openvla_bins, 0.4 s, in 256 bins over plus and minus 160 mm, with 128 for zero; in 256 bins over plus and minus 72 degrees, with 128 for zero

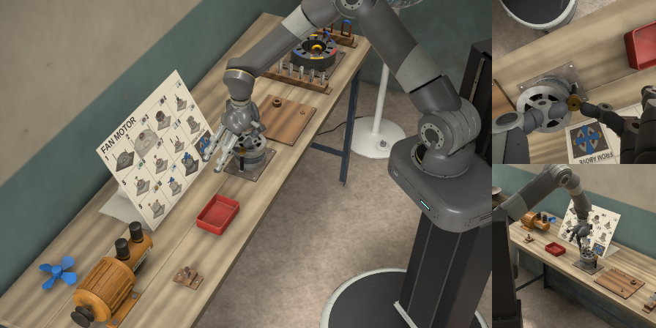R -14 -47 2021, 1 73 68, -79 42 -45, 17, tips 0 -21 158, 30 113 167, 0 19 161, -30 113 166. Base. Camera 1442, -1 -73 -68

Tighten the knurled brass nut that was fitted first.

128 128 128 128 142 141 5 128 128 128 128 122 132 128 128 128 128 120 133 128 128 128
